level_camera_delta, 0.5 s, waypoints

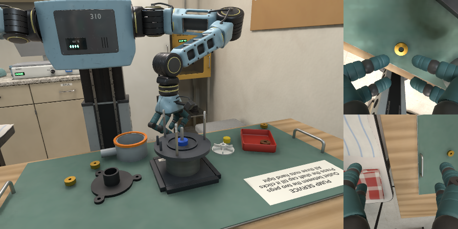R -459 79 423, 0 100 0, 99 0 17, 112, tips 19 -66 131, 19 66 131, -19 66 131, -19 -66 131. L -15 292 643, 0 100 0, -69 0 -73, 27, tips 19 21 109, 19 -22 109, -19 -21 109, -19 22 109. Base. Camera 322, -1 33 94, 100 4 0

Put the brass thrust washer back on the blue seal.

R500500500 L500530500500500500501t500500500i500500500m500500500r500500500 B500500500
